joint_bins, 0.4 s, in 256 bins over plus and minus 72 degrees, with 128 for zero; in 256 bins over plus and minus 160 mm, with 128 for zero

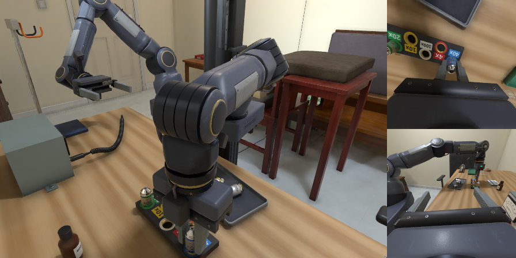R joints 11 37 4 105 65 76 36, 445 -45 150, -4 100 -7, 100 4 7, 110. L joints 24 64 39 29 126 -90 -7, 650 403 38, 0 0 -100, 0 100 0, 22. Torso joints 362. Camera 861 565 370, -72 -53 -45, -59 81 -1

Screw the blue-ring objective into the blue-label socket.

128 128 128 128 128 128 128 255 129 129 135 128 122 127 56 44 128
